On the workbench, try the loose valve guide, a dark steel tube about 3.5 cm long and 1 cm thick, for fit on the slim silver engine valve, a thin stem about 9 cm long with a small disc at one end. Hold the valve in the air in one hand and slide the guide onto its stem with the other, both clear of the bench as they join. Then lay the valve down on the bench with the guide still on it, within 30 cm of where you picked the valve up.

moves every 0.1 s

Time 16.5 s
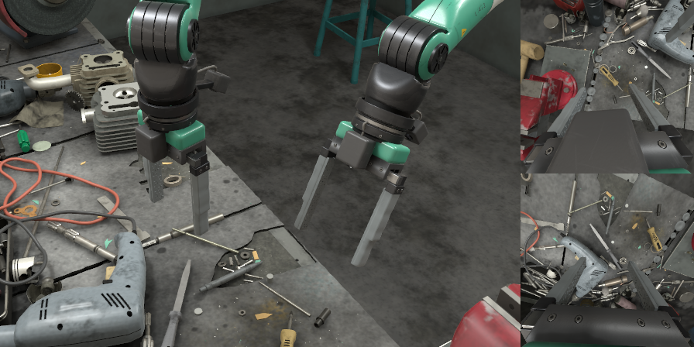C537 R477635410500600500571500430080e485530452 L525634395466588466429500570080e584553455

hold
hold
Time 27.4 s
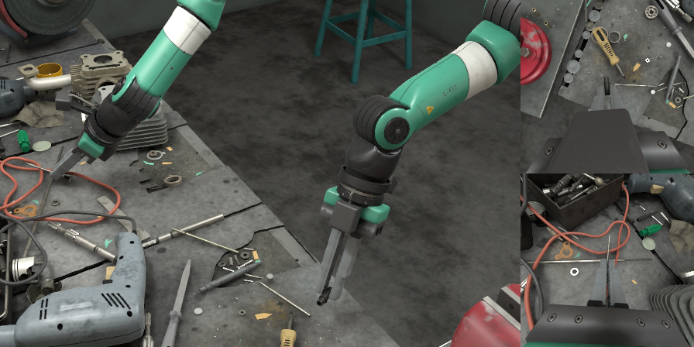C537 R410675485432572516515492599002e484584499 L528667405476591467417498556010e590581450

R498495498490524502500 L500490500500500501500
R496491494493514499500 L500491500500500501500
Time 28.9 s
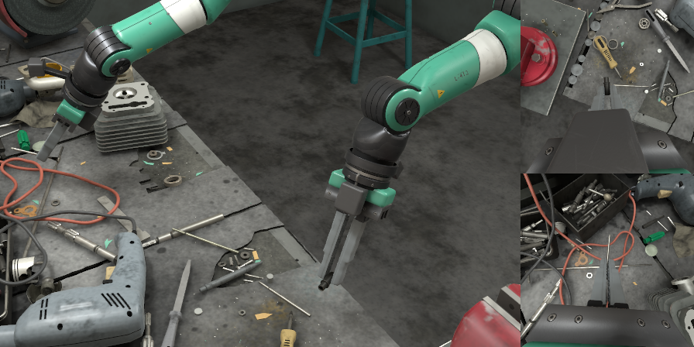C537 R408662480443582504507500600002e491585505 L528659405473590466417496556010e594579452

R511499490497499501500 L489499491492502505500
R519497483495497502500 L479497487488504510500
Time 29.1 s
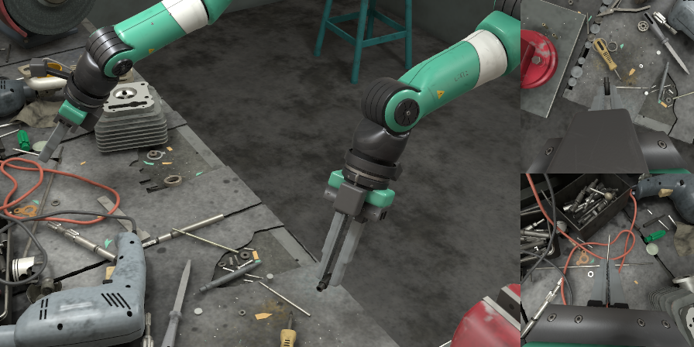C537 R410662479442582503507501600002e492585506 L527659404471588464418496557010e594579452

R530495474492495502500 L461492486484508519500
R538493468489493502500 L448487491483512525500
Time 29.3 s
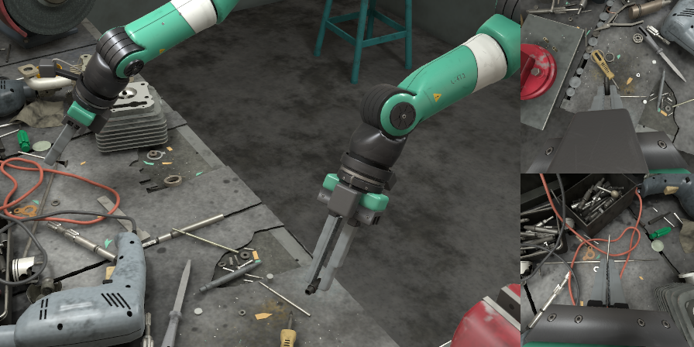C537 R414661475441581499505505600002e495585508 L521659401462582457420495560010e594579450

R537493469489493501500 L445484501486514526500
R532494474491494500500 L450484508492514523500
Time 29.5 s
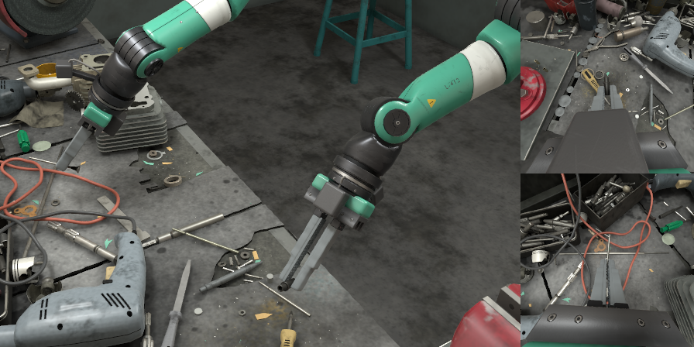C537 R421659469440580491501512599002e499585511 L512656400446570453427489567010e593580448

R527495478492494500500 L455485512496513520500
R526495479493494500500 L457486511498512519500
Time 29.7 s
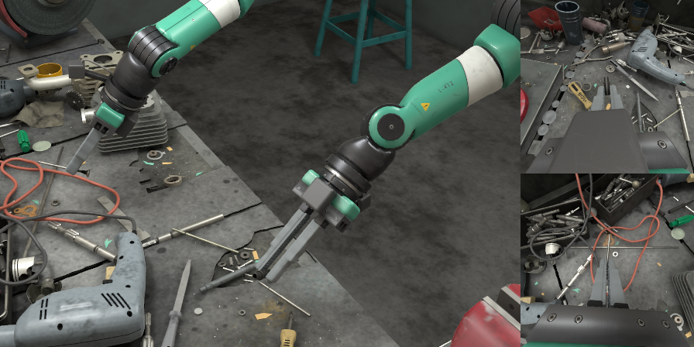C537 R426658465441579485498516599002e501585514 L504653402435561456434482573010e591581447

R533493474491492499500 L447484514502515521500
R542491468490490498500 L434483518506519523500
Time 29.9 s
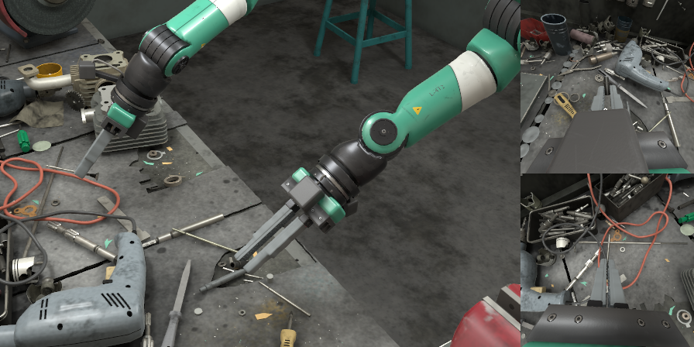C537 R431657461441578479494521598002e503585517 L496651404425553461442475578010e588582447

R543490466489489498500 L432483516509520521500
R540492469490490497500 L440488513511520514500
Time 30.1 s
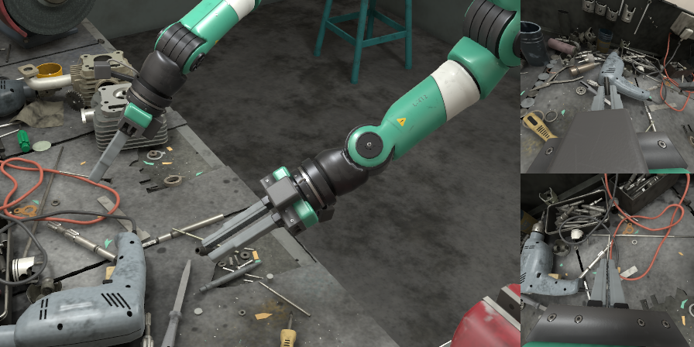C537 R438656455444577471488527596002e504584520 L483647407414543472456465582010e581584445

R535493473491491497500 L451495509512518508500
R536493472491490496500 L454499507514519503500
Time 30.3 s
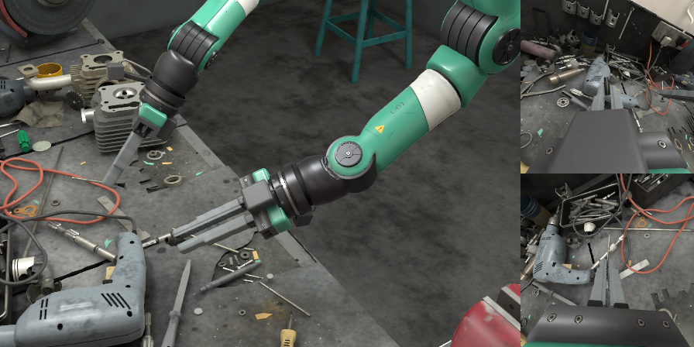C537 R445654450446576464483532593002e503584523 L474646409409539485468456584010e573585442

R543491468490489495500 L452501506517522499500
R550490463489488494500 L454501506521526493500
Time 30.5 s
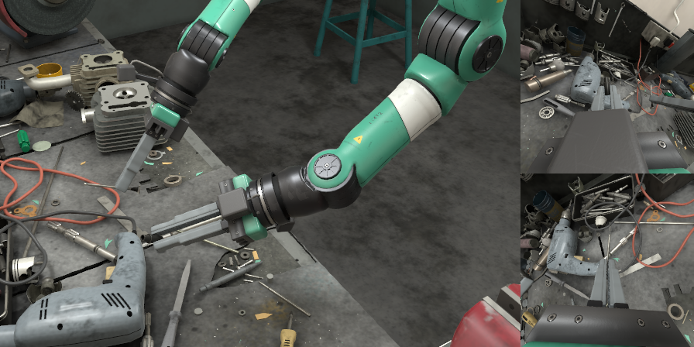C537 R451653446450575457479538590002e502583525 L466646410408539500478449583010e564585436

R554489459488487493500 L463501507523527487500
R555489459488488491500 L476498510523527481500
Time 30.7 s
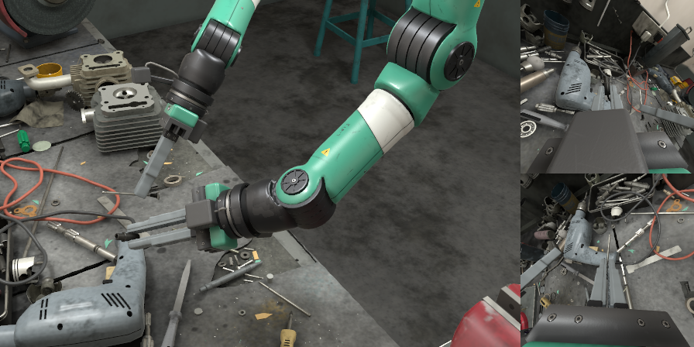C537 R460651439456574448474544586002e500583526 L459646412412542520488439578010e552583427

R555488461488488490500 L491494512521525478500
R551489465489490490500 L503490512518521479500
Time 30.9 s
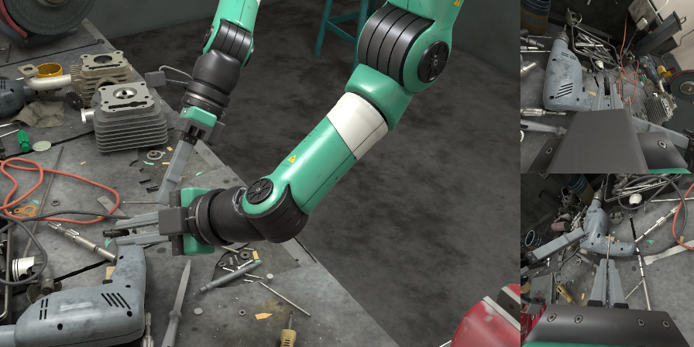C537 R469649432464572441471552580002e498583525 L456646414422549539491430571010e542578418

R544490471491492491500 L514491511514515483500
R534493479494494493500 L519494510509510488500
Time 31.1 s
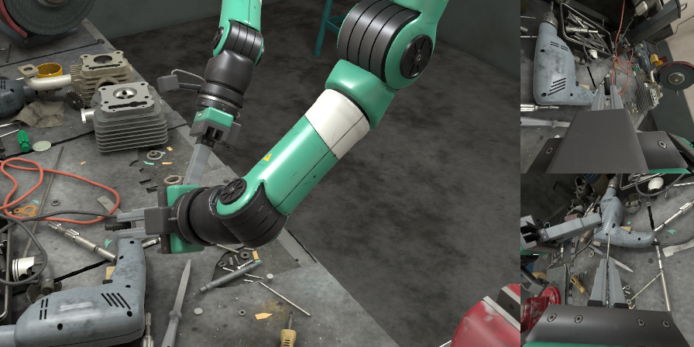C537 R477647426471570435470558576002e496584524 L458644415432553551490425565010e537574413

R522495488496496496500 L520497508504505493500
R511498494498498498500 L515499506
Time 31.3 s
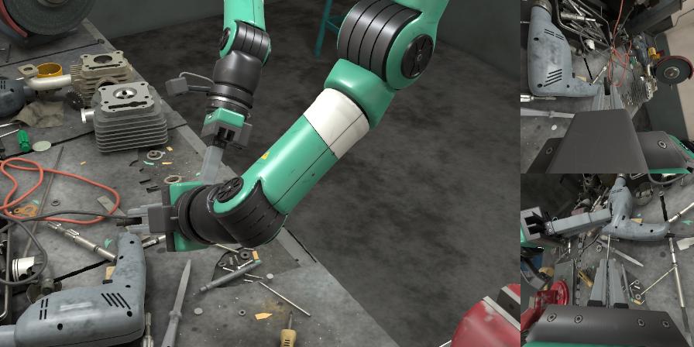C537 R482646424475569432469561573002e496584523 L461643417438555556489423563010e538575413

L510500505
L505500502
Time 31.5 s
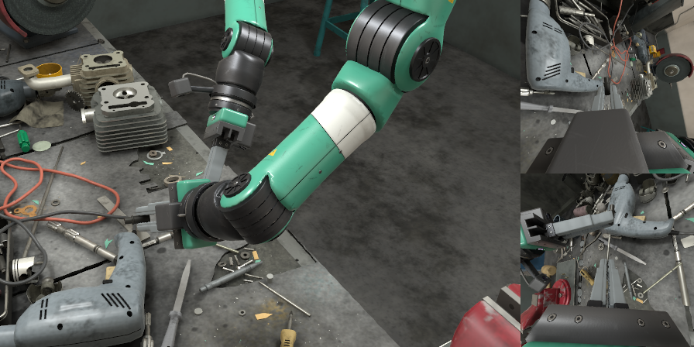C537 R483646423476569431469562572002e495584523 L463643418438556556488423563010e541577415

R500499499 L502500501
hold
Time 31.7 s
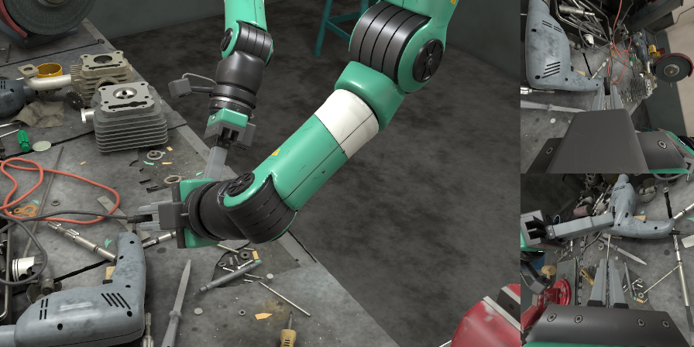C537 R483646423476569431469562572002e495584523 L464643418438555556488423563010e541577416

hold
R500500500
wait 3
L501500500501500499500
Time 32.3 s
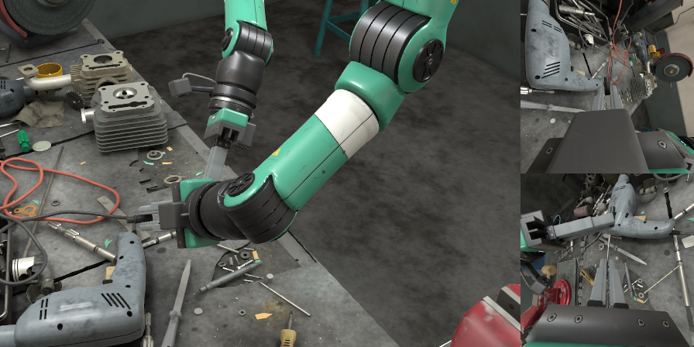C537 R483646423476569431469562572002e495584523 L464643418438555556488423563010e541577416

hold
L503501499
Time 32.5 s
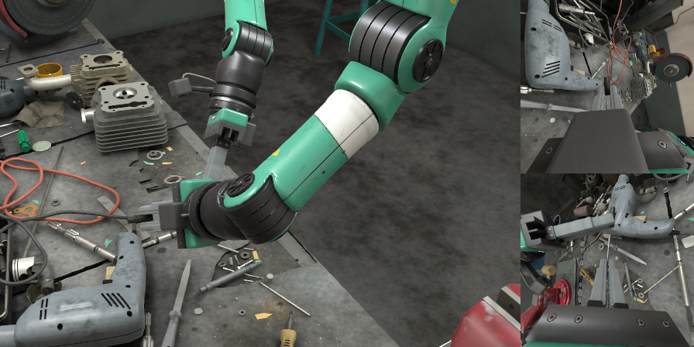C537 R483646423476569431469562572002e495584523 L464643418438555556488423563010e541577416

L505501499500501499500
L506501499
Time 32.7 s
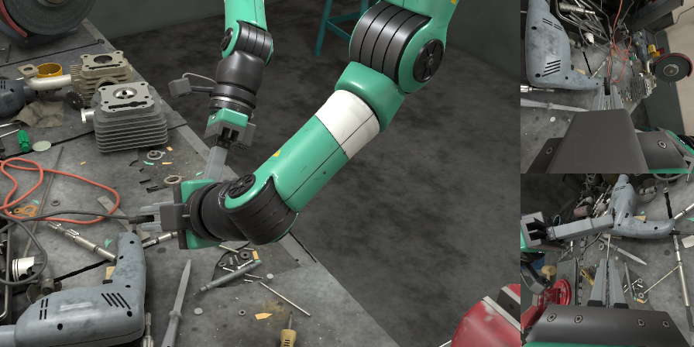C537 R483646423476569431469562572002e495584523 L465644418439556556488423562010e541577416

L506501500500500499500
hold
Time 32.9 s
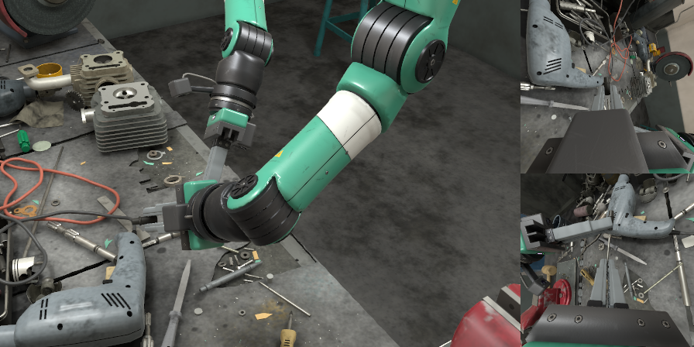C537 R483646423476569431469562572002e495584523 L466644418439556556487423563010e542577416

L503500501
hold
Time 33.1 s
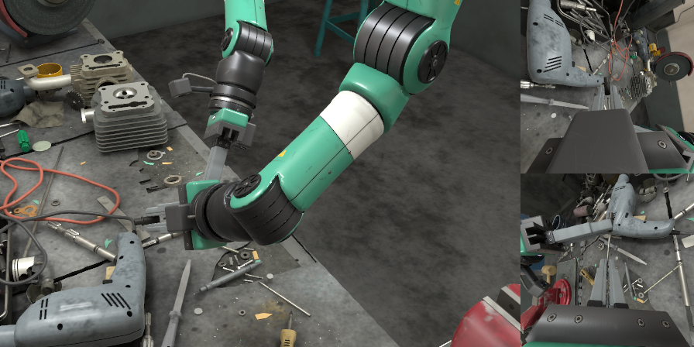C537 R483646423476569431469562572002e495584523 L466644418439556556487423563010e543578416

hold
hold
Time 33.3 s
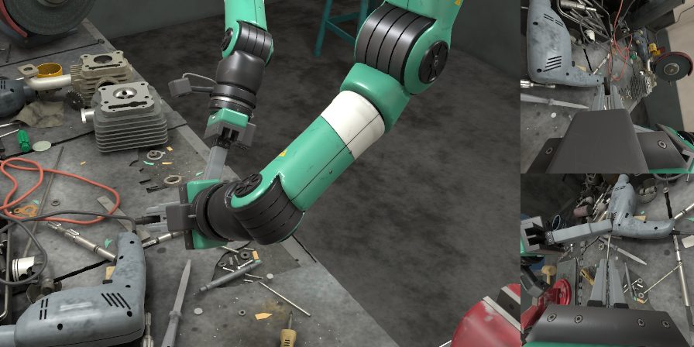C537 R483646423476569431469562572002e495584523 L467644418439556556487423562010e543578416

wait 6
L501501501
L503501502
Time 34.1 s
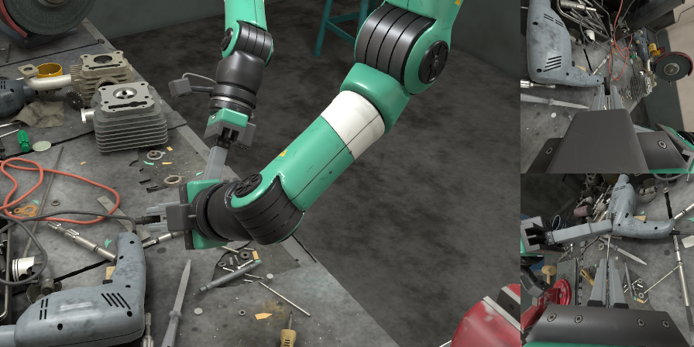C537 R483646423476569431469562572002e495584523 L467644418439556556487423563010e543578416

L507502503
L510501504
